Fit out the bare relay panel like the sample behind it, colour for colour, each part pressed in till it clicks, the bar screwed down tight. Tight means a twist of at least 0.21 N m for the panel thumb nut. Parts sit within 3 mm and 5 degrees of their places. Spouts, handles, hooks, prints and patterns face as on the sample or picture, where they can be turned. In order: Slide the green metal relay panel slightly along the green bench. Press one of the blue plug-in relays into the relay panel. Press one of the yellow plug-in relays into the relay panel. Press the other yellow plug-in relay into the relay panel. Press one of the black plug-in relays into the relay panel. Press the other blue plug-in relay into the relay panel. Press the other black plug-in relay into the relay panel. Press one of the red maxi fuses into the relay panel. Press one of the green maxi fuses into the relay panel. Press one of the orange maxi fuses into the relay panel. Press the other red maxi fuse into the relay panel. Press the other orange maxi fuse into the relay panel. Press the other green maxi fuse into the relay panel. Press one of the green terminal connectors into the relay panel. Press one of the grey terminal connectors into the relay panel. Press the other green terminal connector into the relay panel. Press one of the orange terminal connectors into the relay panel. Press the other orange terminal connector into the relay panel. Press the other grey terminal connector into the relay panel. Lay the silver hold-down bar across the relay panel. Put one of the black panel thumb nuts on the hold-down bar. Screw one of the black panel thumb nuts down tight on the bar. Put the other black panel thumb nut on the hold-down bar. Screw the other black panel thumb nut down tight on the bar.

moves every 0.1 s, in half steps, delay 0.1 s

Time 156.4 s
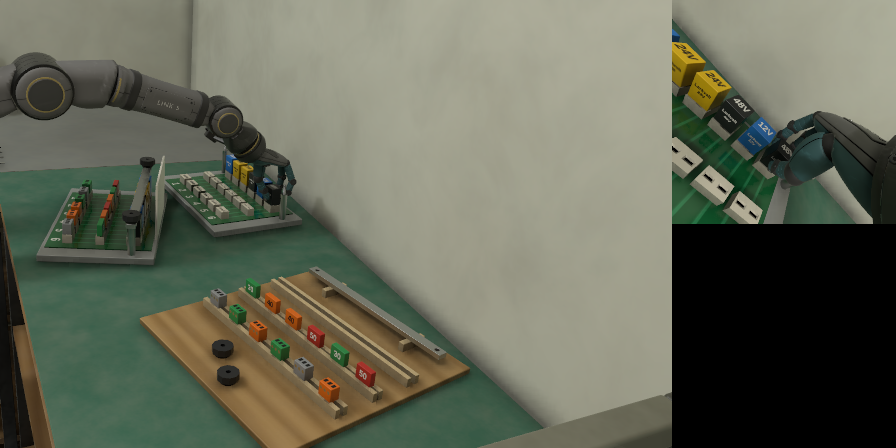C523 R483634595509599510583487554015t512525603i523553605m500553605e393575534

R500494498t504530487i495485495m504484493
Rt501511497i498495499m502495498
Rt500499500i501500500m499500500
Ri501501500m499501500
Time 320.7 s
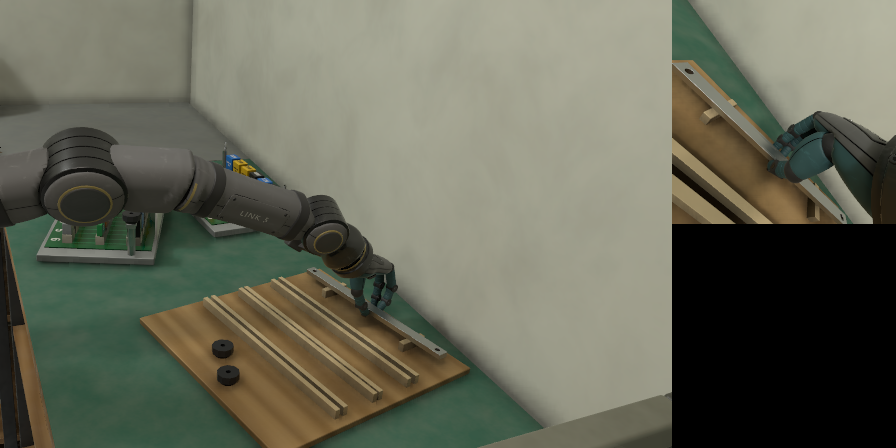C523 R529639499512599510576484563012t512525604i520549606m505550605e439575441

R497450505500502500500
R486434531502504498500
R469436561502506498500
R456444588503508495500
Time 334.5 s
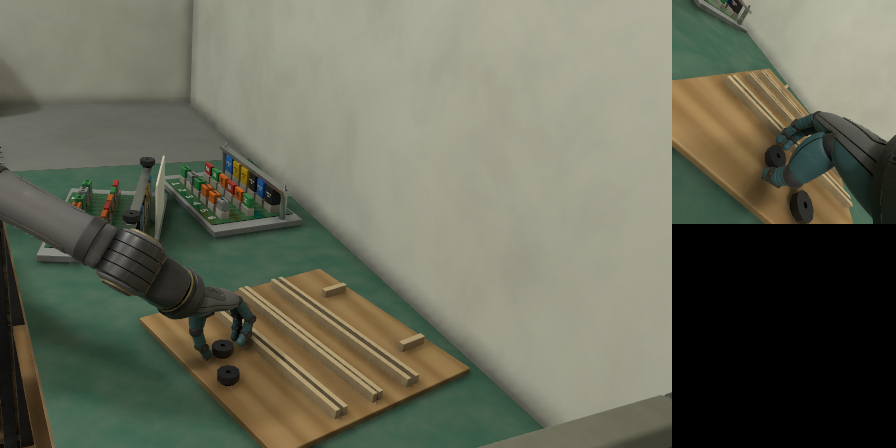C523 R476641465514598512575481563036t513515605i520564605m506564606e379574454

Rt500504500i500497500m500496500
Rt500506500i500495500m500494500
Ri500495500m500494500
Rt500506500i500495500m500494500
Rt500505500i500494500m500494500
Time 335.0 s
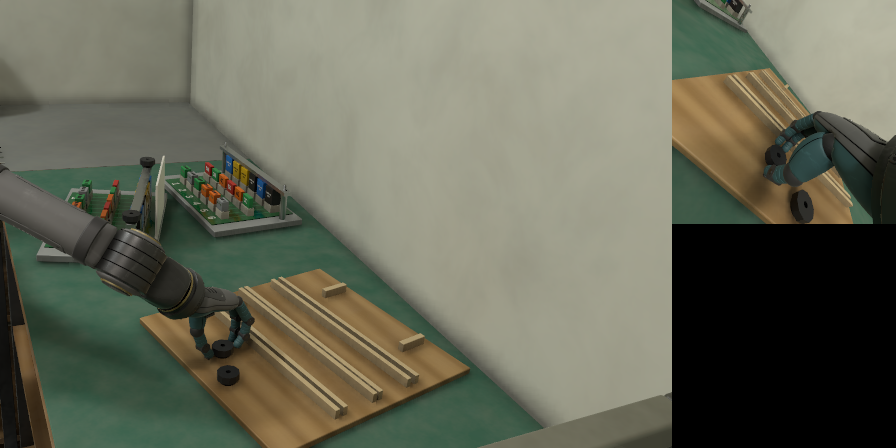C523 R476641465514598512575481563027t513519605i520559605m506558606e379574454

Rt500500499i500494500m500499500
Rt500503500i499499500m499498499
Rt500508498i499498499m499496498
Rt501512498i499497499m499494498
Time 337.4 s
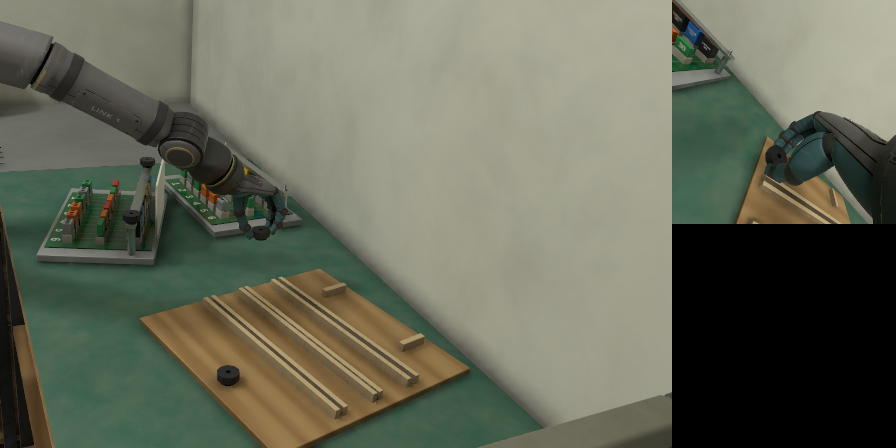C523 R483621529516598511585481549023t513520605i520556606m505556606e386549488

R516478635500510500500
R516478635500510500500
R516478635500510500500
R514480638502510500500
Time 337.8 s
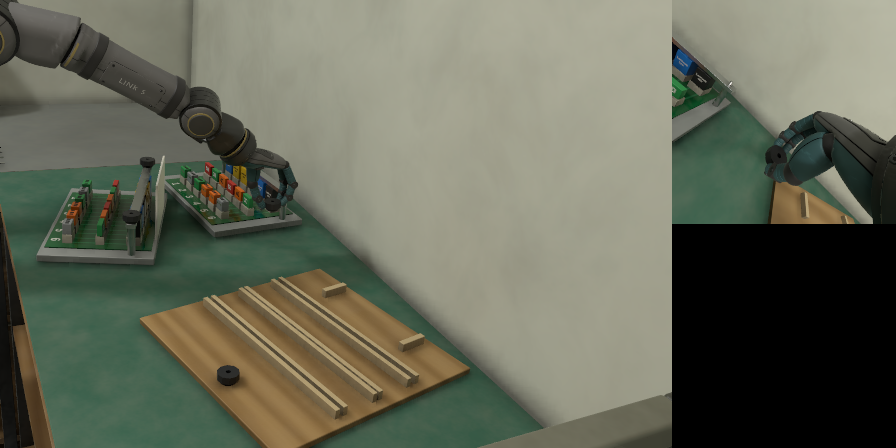C523 R486618552516598510588481544023t513520605i520556606m505556606e388549508

R514480638502510500500
R514480638500508500500
R513484632500508500500t499510498i499496499
R509508608t499509498
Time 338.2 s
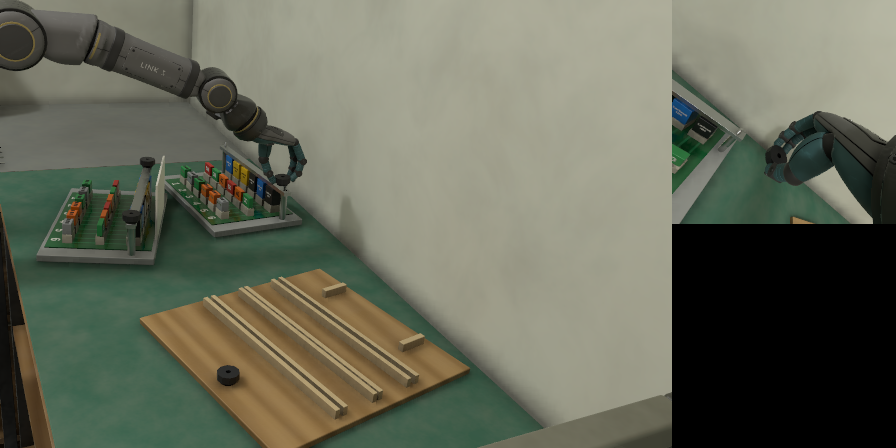C523 R488615575516598509590482539023t513521605i520556605m505556606e389558525

R506532576502504498500t499510498
R503536538t500509498
R503522514500502498500
Rt501509498
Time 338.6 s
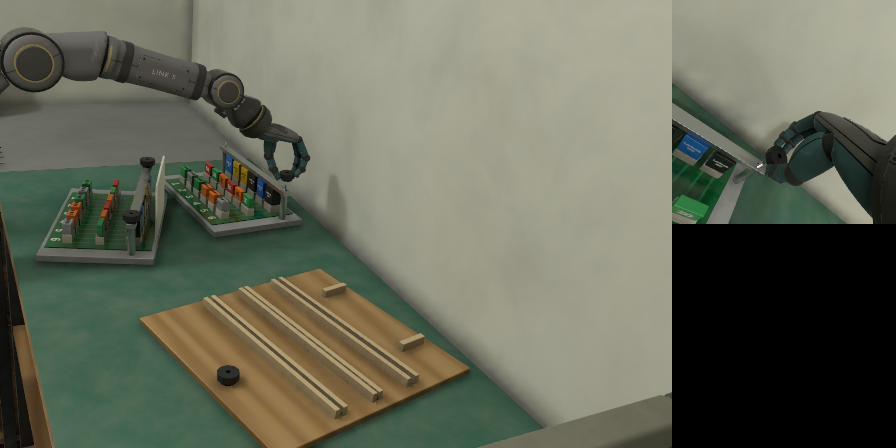C523 R489619585517598509591481537023t512520605i520556605m505556606e390566532

R500500500
hold
hold
R498506500
R496512501
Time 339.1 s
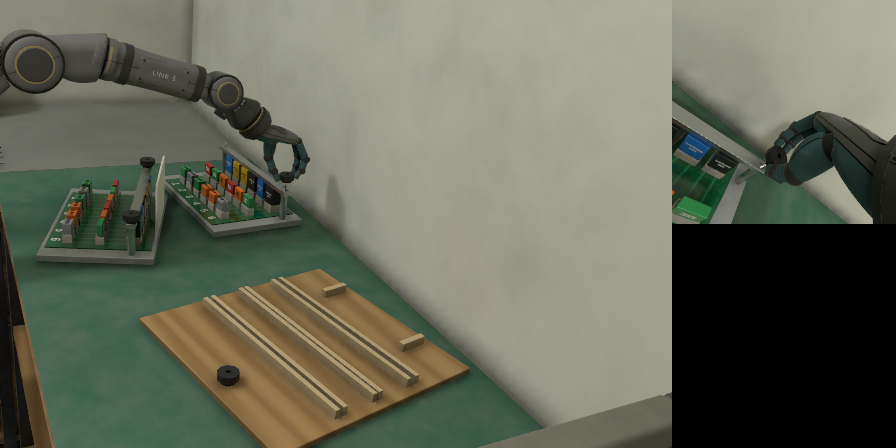C523 R489620586517598509591481537023t512520605i520556605m505556606e390566533

R496518501
R498516500
hold
R500504500
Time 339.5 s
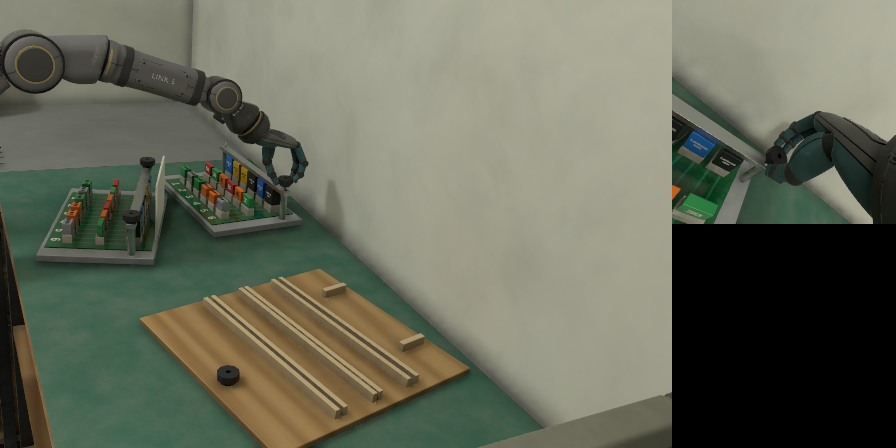C523 R488622586517598509591481537023t512520605i520556605m505556606e390566533

hold
hold
hold
hold
R500500498
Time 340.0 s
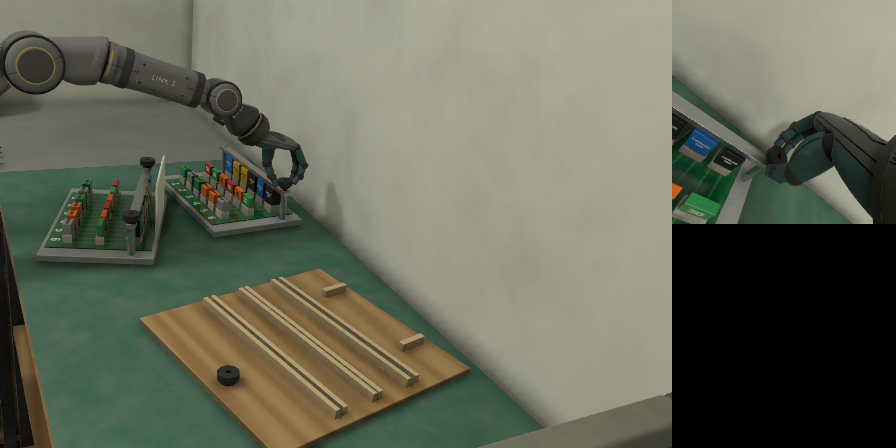C523 R488623586517598509591481537023t512520605i520556605m505556605e390566533

hold
hold
hold
R500502498
R500506498t501507499i500497499m500497499
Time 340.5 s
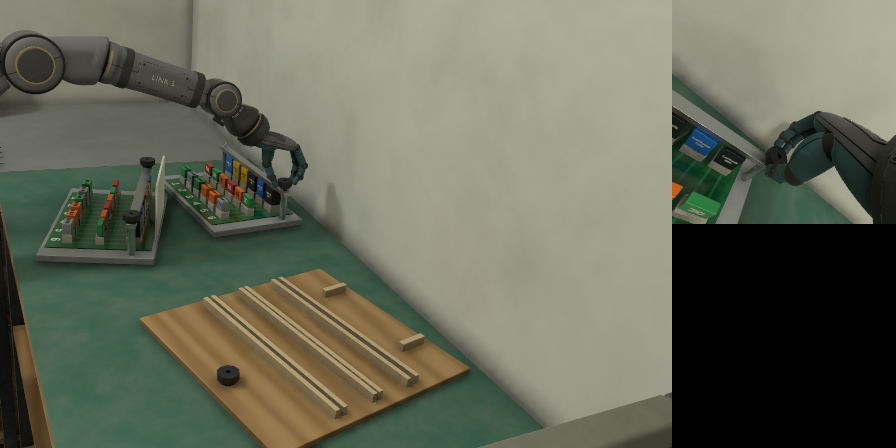C523 R488623586517598509591481537023t512520605i520556605m505556606e390566533

R500508498499498504500t500502500i500499500m500499500
R500506498495488507500t500499500i500501500m500501500
R498504500489452504500t500498500i500501500m500501500
R498502500485420499500t501504499i500498499m500497499
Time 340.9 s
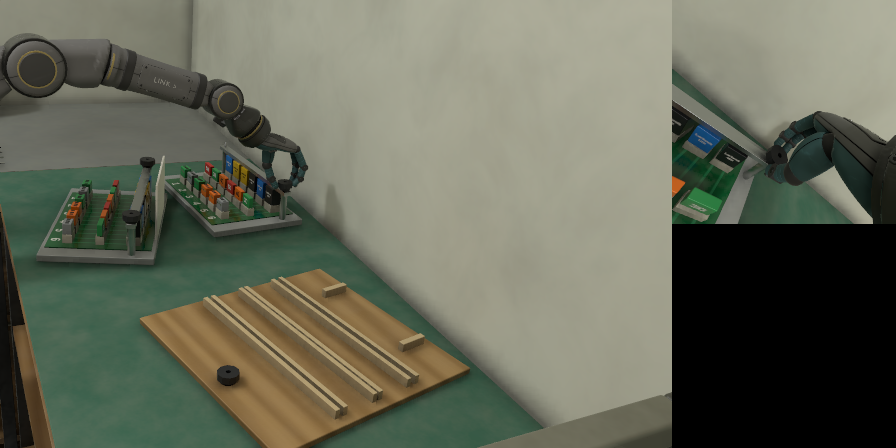C523 R488624586514599507588485544026t512519605i520557606m505558606e392569531

R502494498491430496500t501508498i500495499m500494498
R503490495t501512498i499494499m500492498
R502490498502492498500t500510498m500494498
R500492498502512500500t498510498
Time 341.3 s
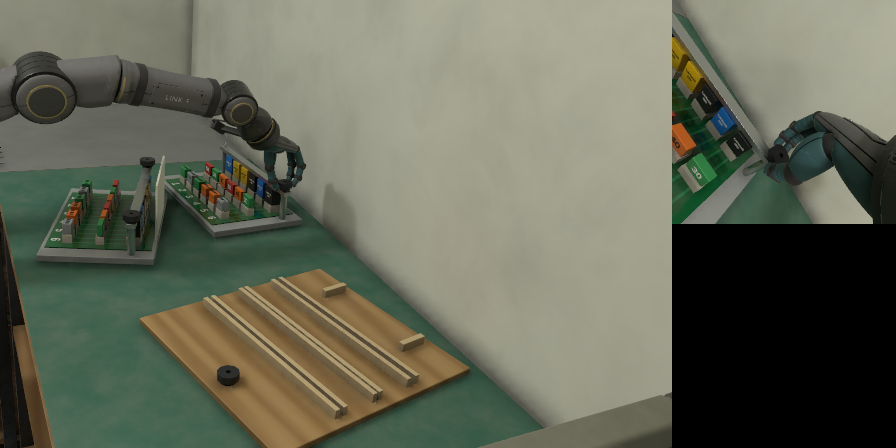C523 R488624586513599507571486569024t514520605i520556606m505557606e397574525

R498496498507548503500t498511498
R498500498512586508500t498512497m500494498
R501504496516616509500
R503498495516620507500t500508498i500496499m500495498
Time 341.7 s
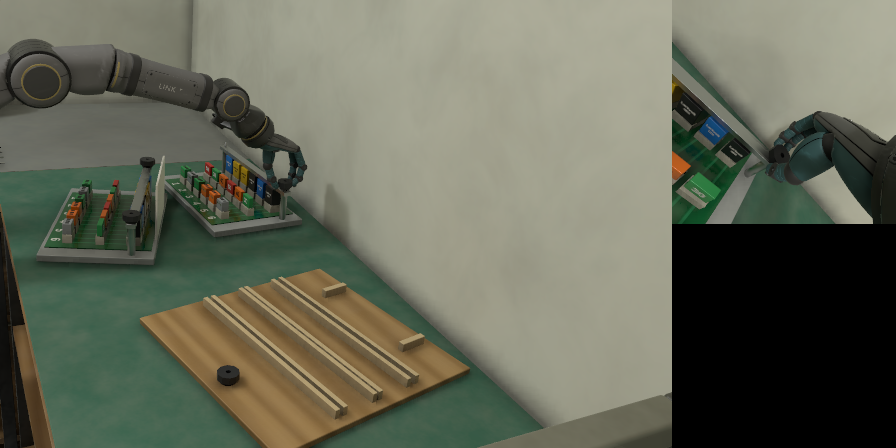C523 R488625586512599508592486536022t512522604i520556606m505558606e391569533

R501494496511586502500t500502500i500498500m500498500
R501496496504536499500t500498500i499500500m499500500
R501498496495468497500t500498500i499501500m500501500
R499502496487414494500t500498500i499502500m500502500
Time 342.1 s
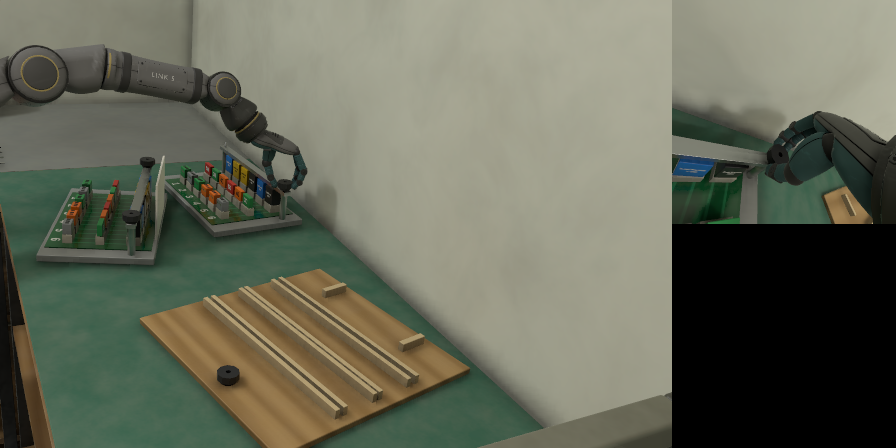C523 R488624586513599508599487505026t512520605i520557606m505559606e388573539

R498500498482380491500t500498500i500502500m500503500
R498496502484376489500t501501500i500497499m500495499
R500488502492412491500i500497499m500493499
R502488498t501505499i500496499m500496498
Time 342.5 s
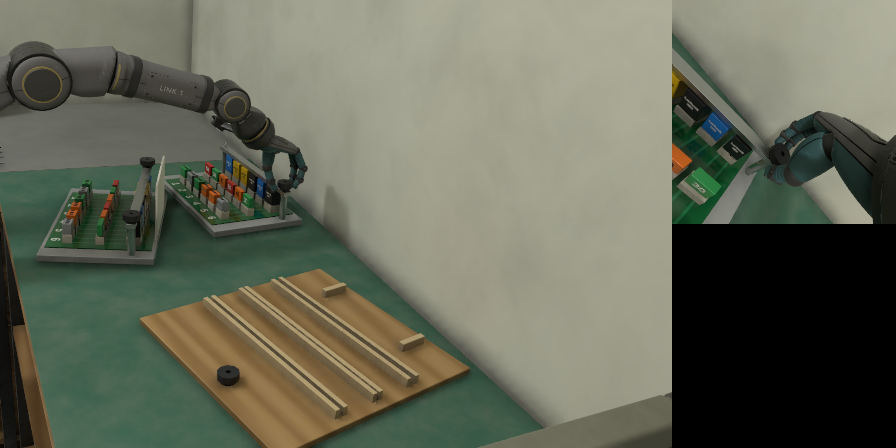C523 R488624586513599506575486565026t513519605i520557605m505558606e396573527

R500492498502490498500t501509498i500496499m500497498
R500496498502510500500t501512497i499494498m500495497
R498498500507546503500t500510498i499494499
R500500500512586508500t500506499i499496500m500496499
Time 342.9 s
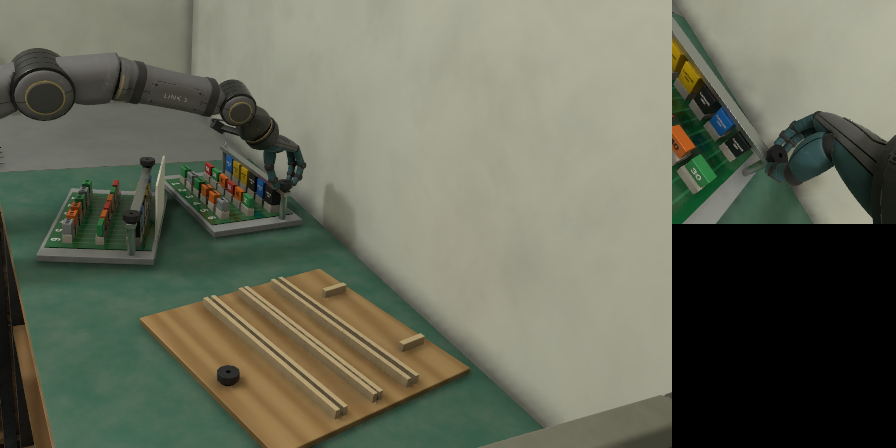C523 R488624586513599507576485563022t513522604i520556605m505557605e395572526

R499500496516616509500
R501498496516620507500t501505499i500497499m500496499
R502498498511586504500t500501500i500498499m500498499
R502500498504536499500t500499500i500500499m500500499
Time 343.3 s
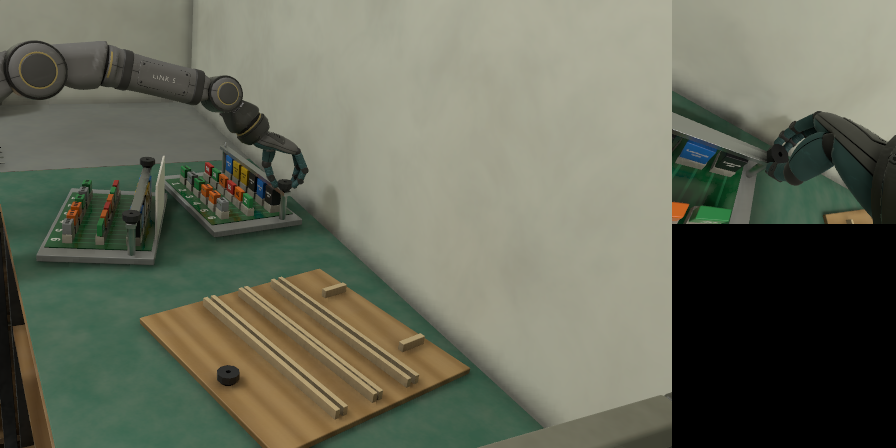C523 R488624586513599508599487505023t513522604i521557605m506558605e388573540

R501500496495468497500t499499500i499501500m500501500
R499502496489414494500t500498500i499502500m500502500
R498500500484380493500t500498500i500502500m500503500
R498496502484376489500t500501500i500499500m500497500
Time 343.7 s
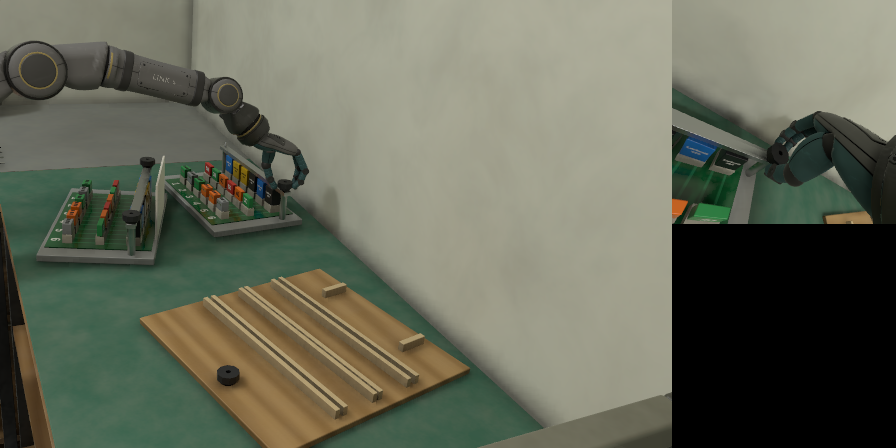C523 R488625585512599507592486537028t513519604i520560605m506560605e391570533

R500488502490412490500t500501500i500499500m500498500
R502488498t500504500i500498500
R502490498502490498500t501508498i499497499m500497498
R500496498502510502500t501511498i499495499m500496499
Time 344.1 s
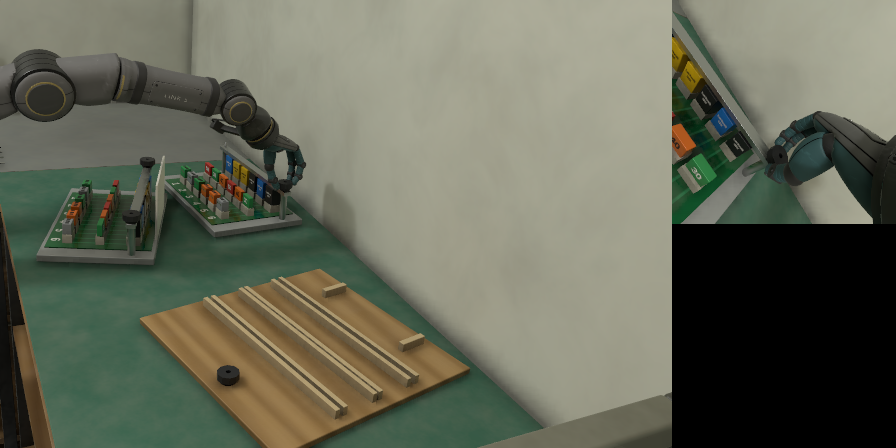C523 R488624586514599507571485569025t513521604i520558605m506559605e396573525

R500500500507548505500m500496499
R500502500512586508500t500510498i500495499m499495499
R502502498516616509500m499494498
R504500497518620507500
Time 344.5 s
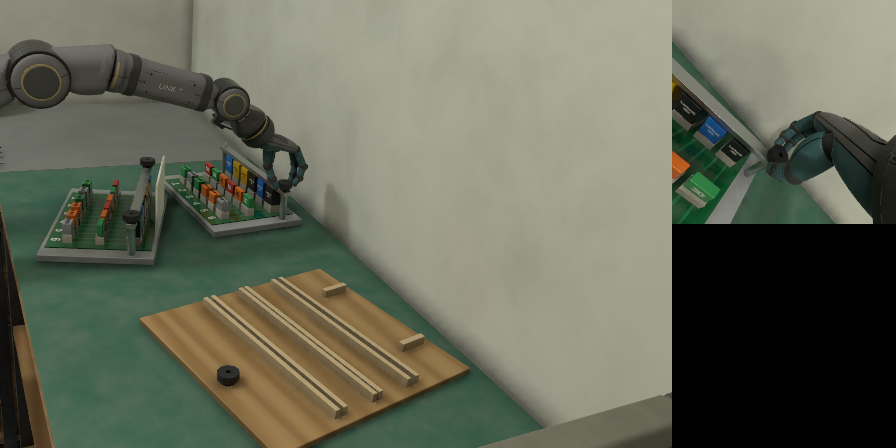C523 R488624586512599507592486536022t512523604i520557605m505559605e391569533

R502498498513588504500i499495499
R502498498506548499500
hold
hold
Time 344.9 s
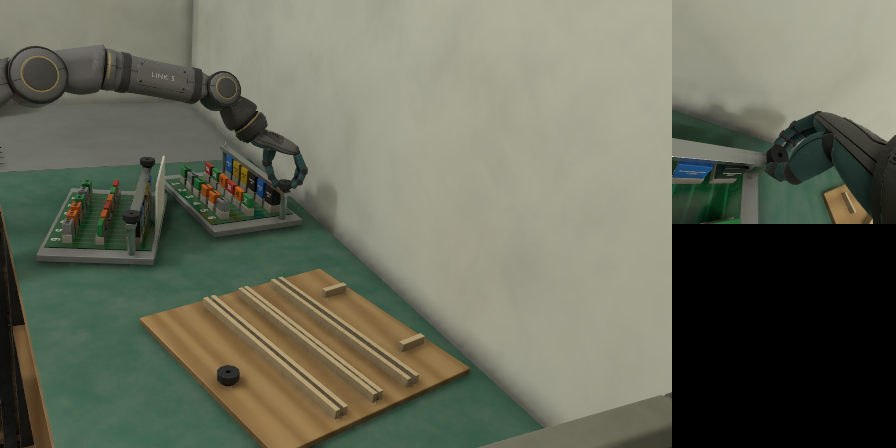C523 R488624586514599508599486497022t513522604i520557605m505558605e388575541

hold
R502500498498496500500t501508498i499496499m500496499
R502500498498488500500t500503500i500499500m500499500
R501502496493452497500t500499500i500501500m500501500
R499502496487412494500t500499500i500502500
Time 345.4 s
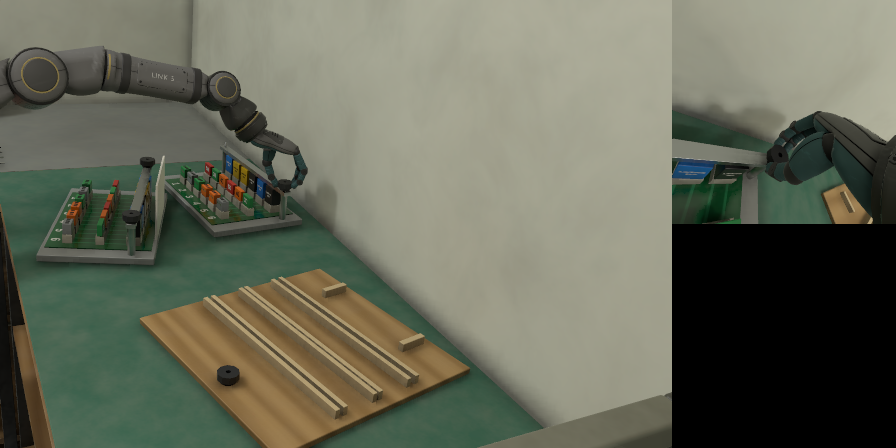C523 R488624586514599508599486501024t513522605i520557605m505558605e388573540

R498502498482380491500t499498500i500502500m500502500
R500496502484376489500t499501500i500499500m500498500
R502488502492410491500t500502500i500499500m501500500
R502488498499456494500t500506499i499497500m500497500
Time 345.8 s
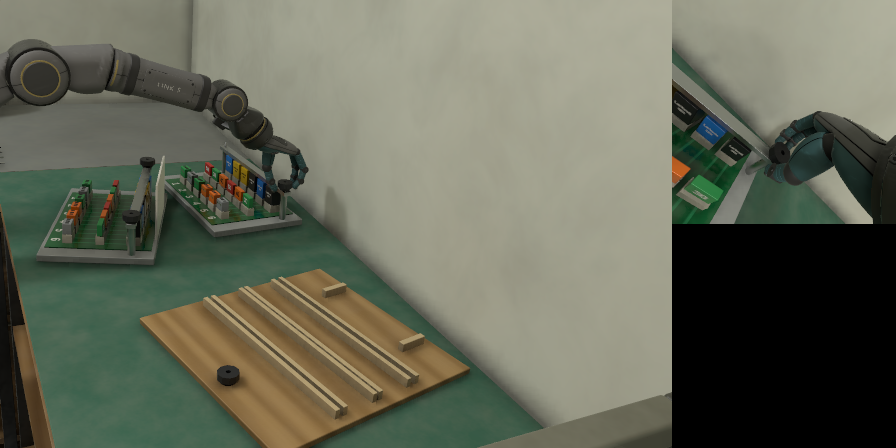C523 R488625586513599506578486561026t513520605i520559605m505559605e396573527

R501492496502490498500t501510498i499496499m500497499
R500496498502512502500t500511497m500496499
R500500500507548505500
R500502500512586508500t500510497i500495499m500495498
